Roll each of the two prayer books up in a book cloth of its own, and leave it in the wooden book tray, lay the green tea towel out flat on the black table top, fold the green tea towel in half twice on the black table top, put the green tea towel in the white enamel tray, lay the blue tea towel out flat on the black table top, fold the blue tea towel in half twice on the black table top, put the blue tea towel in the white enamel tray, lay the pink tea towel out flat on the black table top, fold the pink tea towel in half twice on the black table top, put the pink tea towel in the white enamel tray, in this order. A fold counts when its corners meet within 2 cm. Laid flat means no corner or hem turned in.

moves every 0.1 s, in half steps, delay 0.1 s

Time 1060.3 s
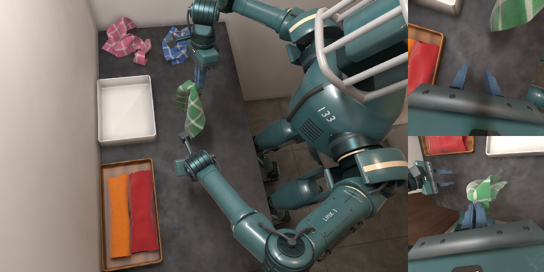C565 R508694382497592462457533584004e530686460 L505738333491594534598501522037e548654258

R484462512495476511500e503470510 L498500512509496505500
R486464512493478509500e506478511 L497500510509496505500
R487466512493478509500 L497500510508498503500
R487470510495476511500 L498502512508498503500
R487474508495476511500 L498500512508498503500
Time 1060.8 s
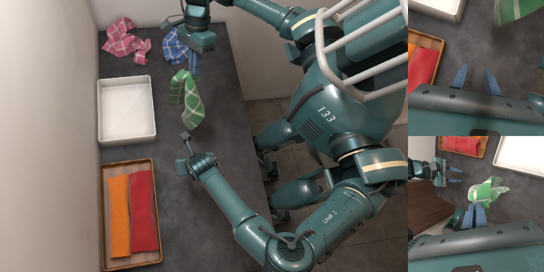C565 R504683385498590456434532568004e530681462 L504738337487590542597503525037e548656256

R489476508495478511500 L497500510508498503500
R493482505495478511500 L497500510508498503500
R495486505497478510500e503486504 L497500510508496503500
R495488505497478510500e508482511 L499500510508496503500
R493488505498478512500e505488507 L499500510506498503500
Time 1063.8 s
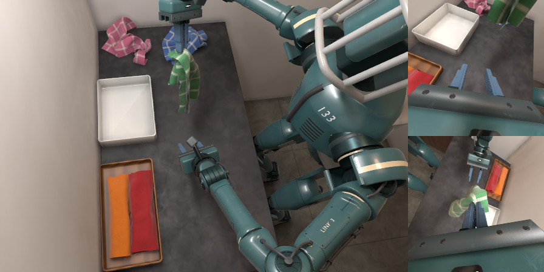C565 R495669390501582443438456435003e530677461 L502733350468561573592503538040e551665251

R498496500498476516500 L501492504510498503500e508524487
R498496500498476516500 L501492506510498503500e508520487
R496496501498478514500e505490505 L499492506508498503500e507518489
R496496503498480514500e508482511 L499492506508498503500
R498496502498482512500 L501494506508498503500
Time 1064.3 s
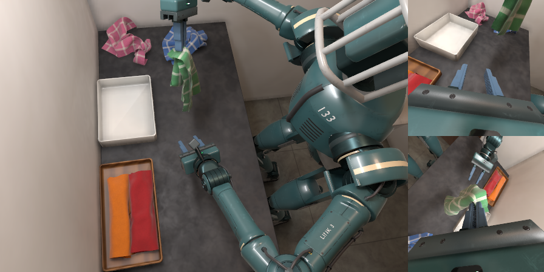C565 R495668391502582442457448426003e530675462 L502731351466554577592502540040e553671248

R498498502498482512500 L501494504510498503500
R498496500498482512500 L501492504508498503500
R498496500500484512500 L501492504508500501500
R498498500499484510500 L501494504508500501500
R498498502499486508500 L499494504506498503500
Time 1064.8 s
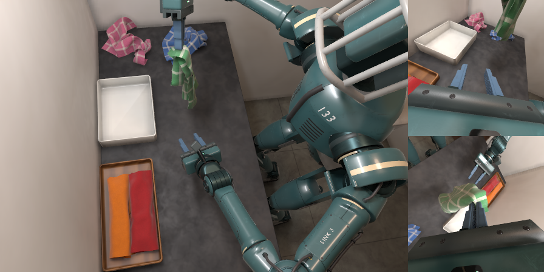C565 R494667391502581441477443421003e530676462 L502729353464546581591500541040e554675246

R498498500499488508500 L501496504506498501500
R498496500499490508500 L500494502
R498498500499490506500 L500496502504500501500
R500498500499492504500 L500498502504500501500
hold
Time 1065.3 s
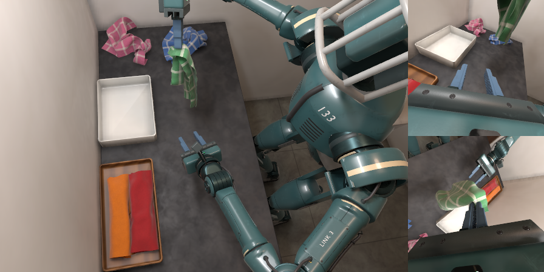C565 R494667391503581441487442420003e529676461 L502728353463543582591500541040e556680245

R500500502500498502500 L500498500
hold
hold
hold
hold
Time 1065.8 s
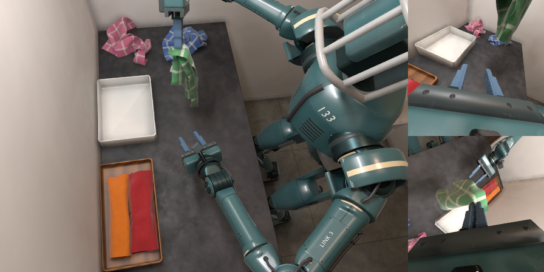C565 R494667391503581441488442420003e529676461 L502728353463542582591500542040e556680245

hold
hold
hold
hold
hold
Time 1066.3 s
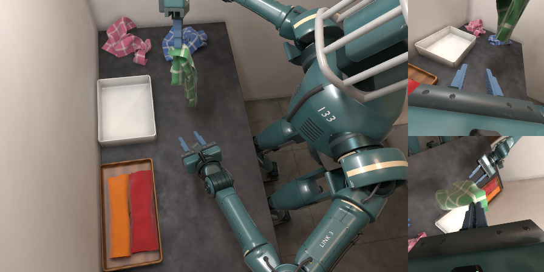C565 R494667391503581441488442420003e529676461 L502728353463542582591500542040e556680245

hold
L506498511504506499500
L504494512506510501497e468416535
L497490508508512503500e464400549
L499488506510514503497e472418548
L501488510513516504500e481454535
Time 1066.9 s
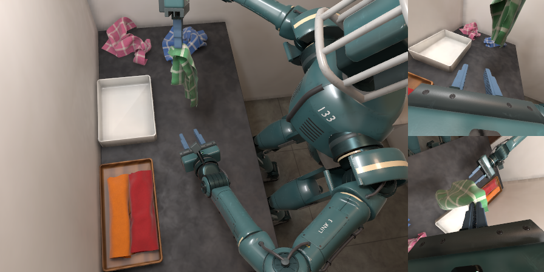C565 R494667391503581441488442420003e529676461 L502726355469536588594499534036e549662253

L502488512515518504500e483486526
L502486514515518504500e486504518
L502486514515518504496e491516507
L504488514517518504500e491526505
L504490514515516504500e492528503
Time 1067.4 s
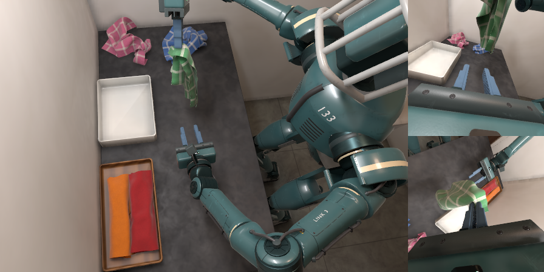C565 R494667391503581441488442420003e529676461 L503722358483522596599499517032e546663257

L502488514513514504500
L502488514512514502497
L504490514510514503500
L504492514508514501500
L506492513508514501500
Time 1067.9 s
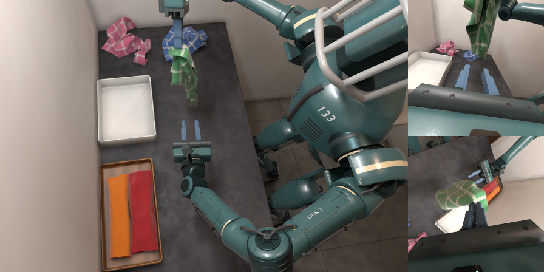C565 R494667391503581441488442420003e529676461 L503720362496512599600500504029e542666262

L508494515510512501497
L508494517510512499500
L510492517508514499500
L510492515508512499500
L510494515508512499497
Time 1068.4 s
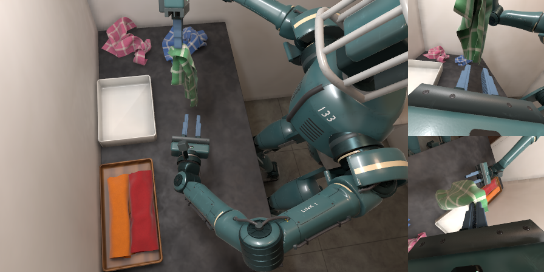C565 R494667391503581441488442420003e529676461 L506718367509503600600500491026e539669267

L508496513508510499500
L506496513508508499500
L505496509506506499500
L505498505504506499500
L503498504
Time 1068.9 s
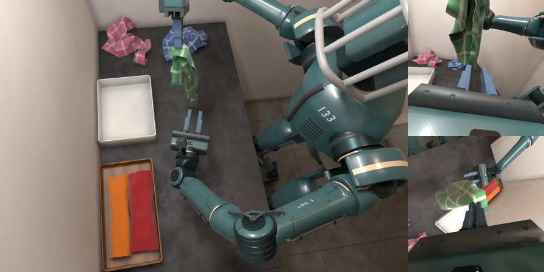C565 R494667391503581441488442420003e529676461 L508716369517497599599500483023e537671270

hold
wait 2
L500500502
L503500506
L506500511
L506500513
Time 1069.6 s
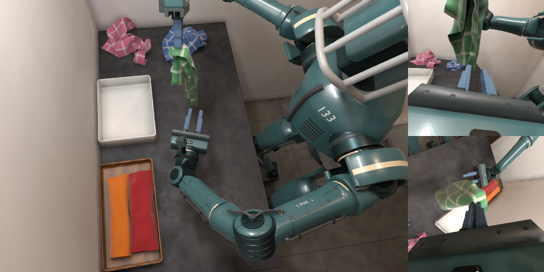C565 R494667391503581441488442420003e529676461 L508716370517497599599500483023e537672271

L504500512
L504498512
L504498512
L502500514
L500500514
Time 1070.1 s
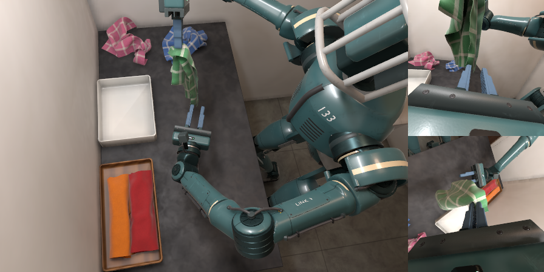C565 R494667391503581441488442420003e529676461 L509716374517497599599500483023e536672273

L500500512
L499500510
L497500510
L495500511
L497500510
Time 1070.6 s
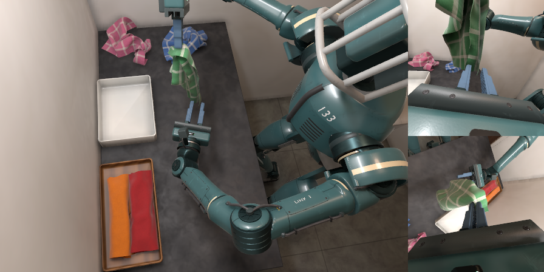C565 R494667391503581441488442420003e529676461 L509716377517497599599500483023e536673275

L497500508
L497500506
L499500504502500500497
hold
hold
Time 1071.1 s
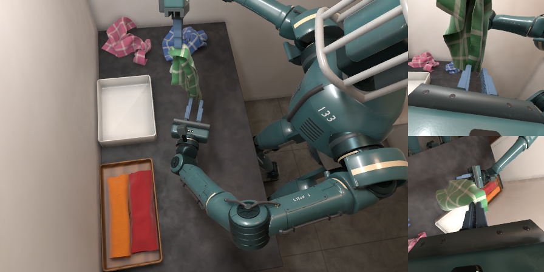C565 R494667391503581441488442420003e529676461 L508716379517496599599500483020e535673276

hold
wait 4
L502500500500500500497
L504500499
L506498499500500500495
L506498499
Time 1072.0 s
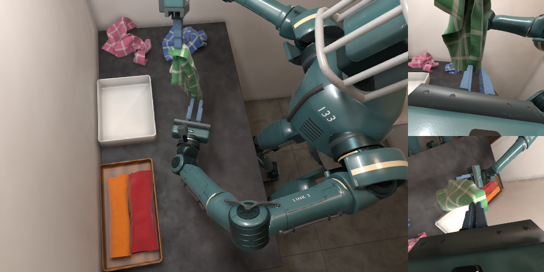C565 R494667391503581441488442420003e529676461 L509716379517496599599500483014e535673276

L506500499500500500497
hold
L504500499
L504500501
hold
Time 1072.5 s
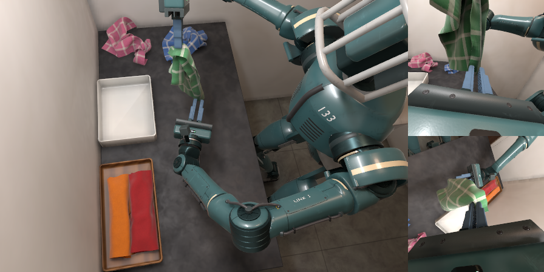C565 R494667391503581441488442420003e529676461 L510716379517496599599500483011e536673275

L503500504
L503500504500500500503
hold
hold
L500500500500500500497
hold
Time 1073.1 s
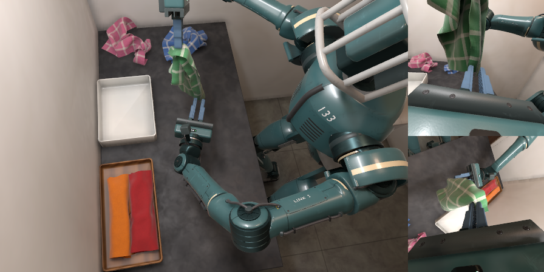C565 R494667391503581441488442420003e529676461 L511716379517496599599500483014e535673275

L500500500500500500496
hold
L500500500500500500504
hold
hold
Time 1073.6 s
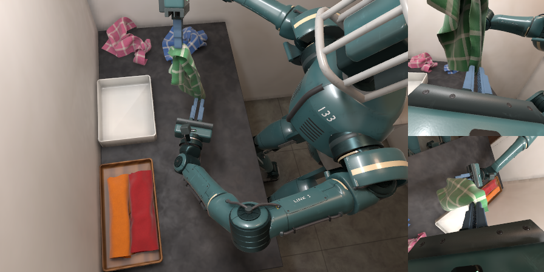C565 R494667391503581441488442420003e529676461 L511716379517496599599500483013e535673275

hold
hold
hold
hold
hold
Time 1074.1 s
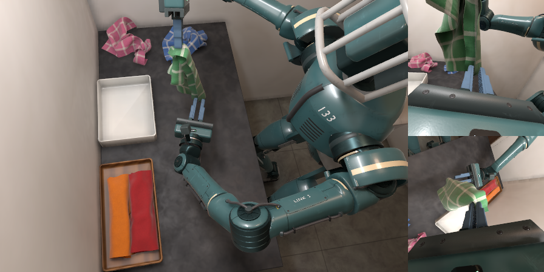C565 R494667391503581441488442420003e529676461 L511716379517496599599500483013e535673275

hold
hold
hold
hold
hold
hold
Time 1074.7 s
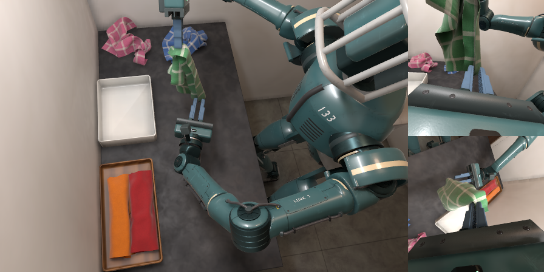C565 R494667391503581441488442420003e529676461 L511716379517496599599500483013e535673275

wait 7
L497504496
L497508492500500500503
L496510488
L496510486
L496512486
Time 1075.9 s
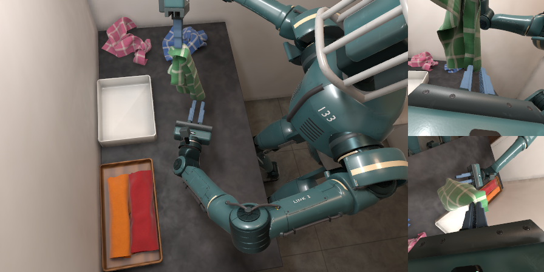C565 R494667391503581441488442420003e529676461 L510718377516496599599500483016e536674274

L496514488
L497514490
L497514494500500500503
L499514496
L502516500504502499500
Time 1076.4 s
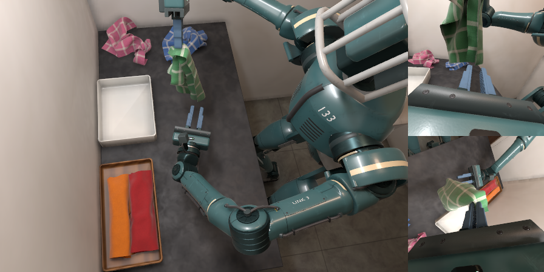C565 R494667391503581441488442420003e529676461 L509722375517496598599500483019e536677274

L500516502506506499500
L500516502508508499500
L500514502508508499500
L501510504508506497500
L501504504506506497500
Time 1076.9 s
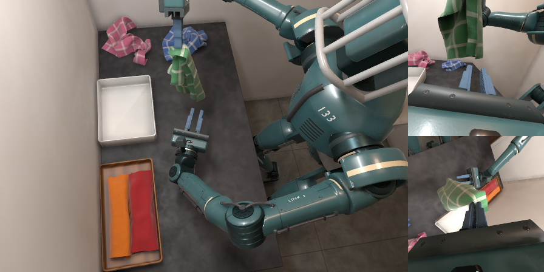C565 R494667391503581441488442420003e529676461 L509725375523489597597500477019e535683278

L501500504504506499500
L499498508504506499500
L497496508504504499500
L497496508504504497500
L497496508504504497500
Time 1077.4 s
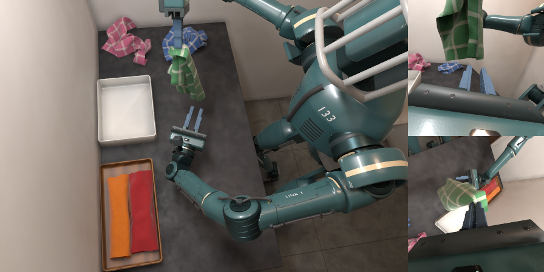C565 R494667391503581441488442420003e529676461 L509725377527485595596500473019e534686282

L499498508504504499500
L499498506
L501498504500502500500
hold
hold
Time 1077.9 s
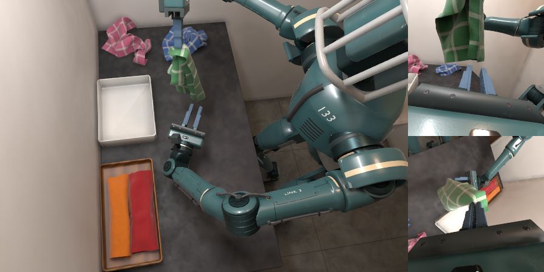C565 R494667391503581441488442420003e529676461 L509724379529483594595500470019e534686285

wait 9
R500500498498498502500 L497500492
R499500496499494504500 L494498487500502500500
R499500496501490506500 L491498481498502500500
R499500494501488508500 L491496477498502500500
R499500494499488510500 L490496471498502500500
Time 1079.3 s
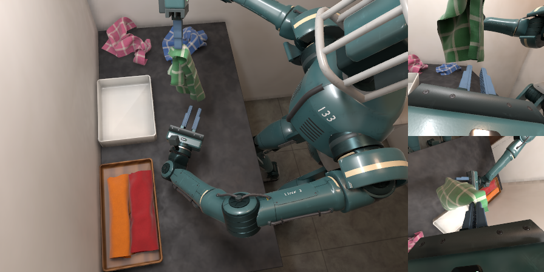C565 R494667390503581441496441419003e529676460 L507724375531484594595500469019e534685283

R499500494499488510500 L490496471498504500500
R499500492499486510500 L488496471498504502500
R497500492500484512500 L488496473498504502503
R497500492500482512500e498496498 L489496475498504500500
R499500492498482512500e500492502 L491494479498504500500
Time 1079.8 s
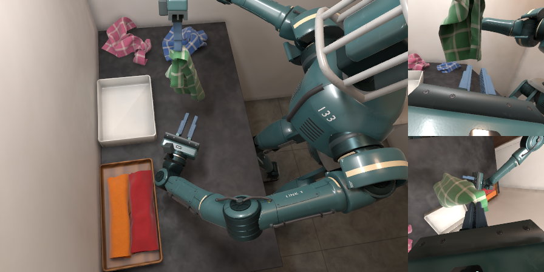C565 R493667389502581441511441420003e528676459 L504723368534486593594500466022e534684281

R499498492498482514500e500494502 L492494483498504500500
R499498492500482514500 L494496489498504500500
R499500490500482514500 L495496497498504500500
R499500490500480514500 L494494503498504500500
R499500490500480514500 L495494507498504500500
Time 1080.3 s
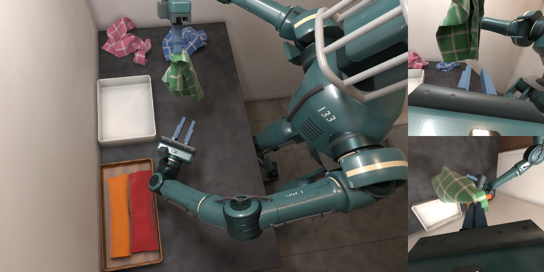C565 R493666386502580441532443424003e527676458 L503721365537488592593500463022e534683282

R497500490500482514500 L495494509498504502500
R497500492498482512500 L495492511498506502500
R499500492498482512500 L496492513498506500500
R499500492500482512500 L496494513498506500500
R499500490500482512500 L496492515498506500500
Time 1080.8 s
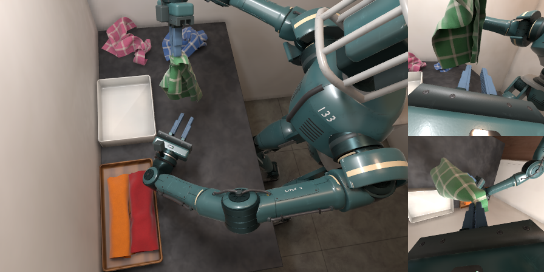C565 R492667384503580441554449433003e525676455 L501719368542490590590500457022e532683287

R497500492500484512500 L494492515498504500500
R497500494500486512500 L496492515498504502500
R499500494499486510500 L496494515498506500500
R499500492499486510500 L496494515498506500503
R499500494499488508500 L496496513
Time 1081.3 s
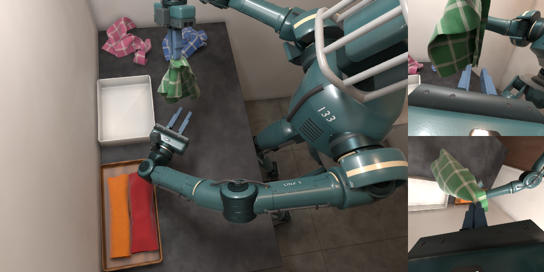C565 R492667382502580441566454441003e524677453 L500717371547492588588500453022e532684293

R499500496499492506500 L497494510500502500500
R499500496501494506500 L497496508500502500500
R499500496501494504500 L497498506
R500500498500496502500 L498498502500502500500
hold
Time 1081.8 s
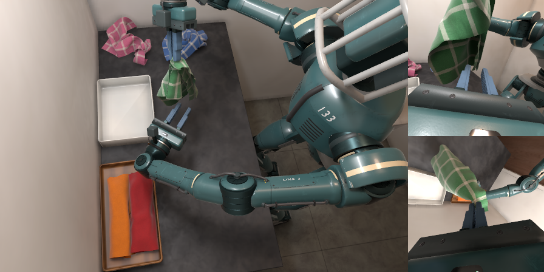C565 R492667381503581441573458446003e524677452 L499716374549492587587500451025e532684297

L500500500
hold
hold
hold
L500500500
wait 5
L501502504
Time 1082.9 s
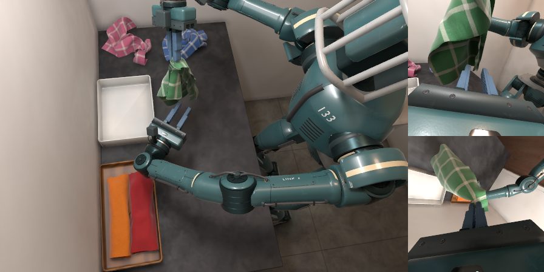C565 R492667381502581441573458446003e524677452 L499716374549493587587500451025e532684297

L503504508500500500497
L505506509
L506508511
L504510514
L504508516
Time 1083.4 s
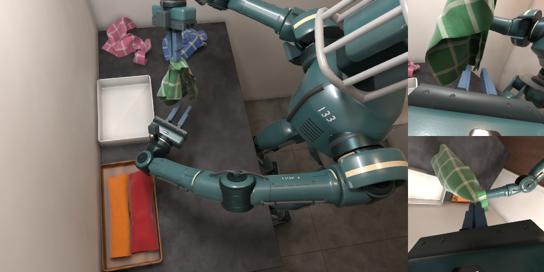C565 R492667381502581441573458446003e524677452 L500718376549493587587500451022e532686298

L506506515
L506504515
L508502515
L508500515
L508498515
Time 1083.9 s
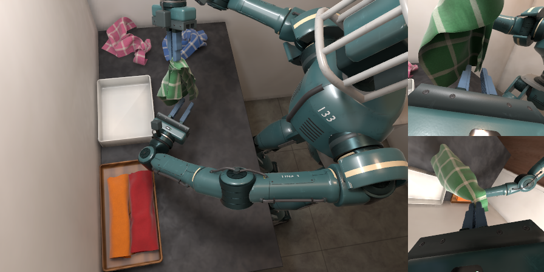C565 R492667381502581441573458446003e524677452 L502719381549492587587500451022e532686300

L510500517
L510500517
L508498513500500500497
L505498509
L505500507500500500497
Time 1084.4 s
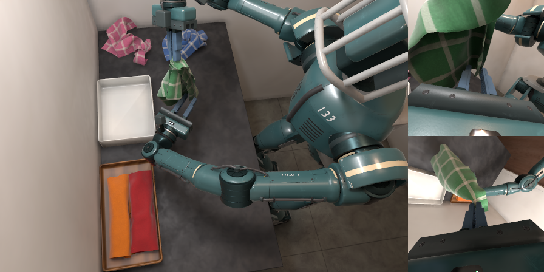C565 R492667381502581441573458446003e524677452 L504719384549492587587500451019e531685301

hold
hold
L500500500500500500495
hold
L500500500500500500494
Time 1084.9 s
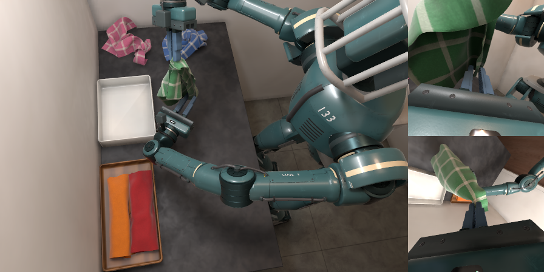C565 R492667381502581441573458446003e524677452 L505719385549492587587500451014e531685301

hold
L500500500500500500497
hold
hold
hold
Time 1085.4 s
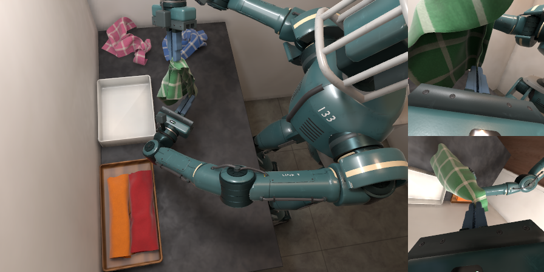C565 R492667381502581441573458446003e524677452 L505719385549492587587500451002e531685301

hold
hold
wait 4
R500500502500502498500 L497498496494496503500
R500500502500504498500 L497498492488492504500
R500500502499506496500 L498496488485488506500
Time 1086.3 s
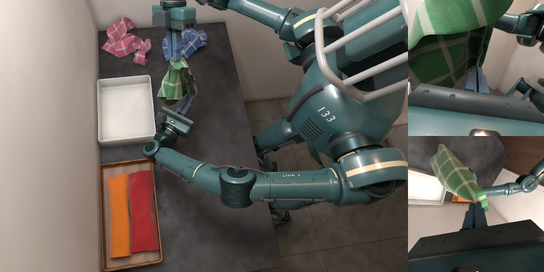C565 R492667381502580441572457445003e524677453 L504719384546497588589499454002e531681298

R500500502499508494500 L498496488483486506500
R501500504499508494500 L496494486483484506500
R501500504499508494500 L496494486481482507500
R501502504501510492500 L498494484481478507500
R501502504501510492500 L498494482481476509500
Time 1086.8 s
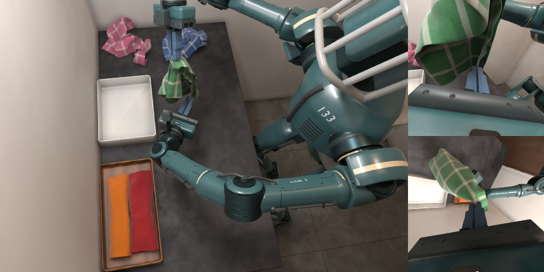C565 R492667382502580440563452439003e525677454 L504717380528517594596498472002e533666287

R501502504499512492500 L496494482481474509500
R501500506499512492500 L496492482483474506500
R501500506501512490500 L497492480485472506500
R501502506501512490500 L497492480487472506500
R499502506501512490500 L495492480489474506500
